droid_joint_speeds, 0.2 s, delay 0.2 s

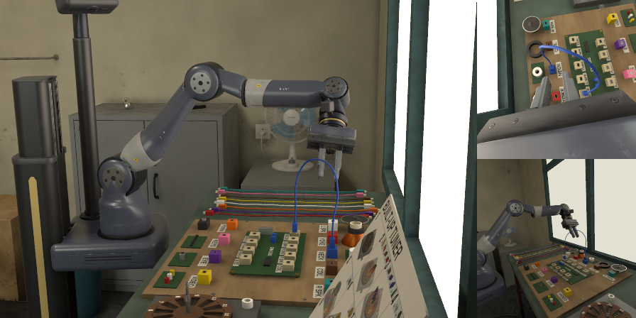R joints 17 49 41 -40 89 77, 588 -311 965, -18 -62 -77, -98 11 14, 24. Torso joints 353. Base. Camera 334 -1702 1317, 3 98 -22, 100 -4 -2

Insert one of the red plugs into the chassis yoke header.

[-0.17, -0.40, 0.53, 0.35, 0.39, -0.97, 0.78, 0.000, 0.000, 0.000, 0.00]
